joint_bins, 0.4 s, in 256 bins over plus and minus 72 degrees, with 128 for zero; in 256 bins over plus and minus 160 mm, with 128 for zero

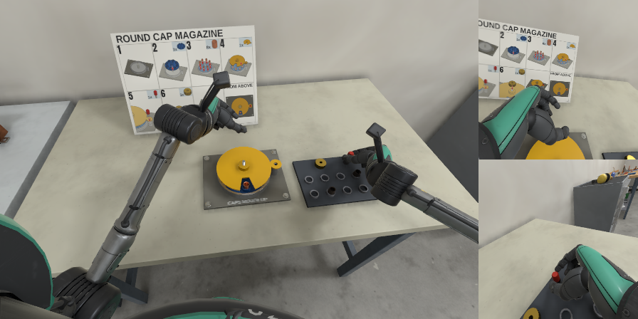R joints 40 52 -66 105 0 -57 138, 563 -191 49, 55 45 -71, 64 -77 0, 12, tips 15 28 124, 16 65 126, 6 44 75, -10 40 66, -22 39 60. L joints 7 12 -11 121 6 -68 68, 521 127 145, 40 -59 -71, -82 -57 1, 25, tips 15 -19 125, 15 -75 125, 6 -44 74, -10 -40 66, -22 -39 60. Torso joints 341. Base. Head 13 49. Camera 93 18 532, 61 15 -78, 23 -97 -1

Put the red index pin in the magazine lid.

128 128 128 128 128 128 128 0 127 131 128 128 123 128 128 128 128 128 128 128 128 128 128 128 128 128 128 128 128 128 68 128 128 128 128 128 128 128 128 128 128 128 128 128 128 128 128 128 128 128 128 128
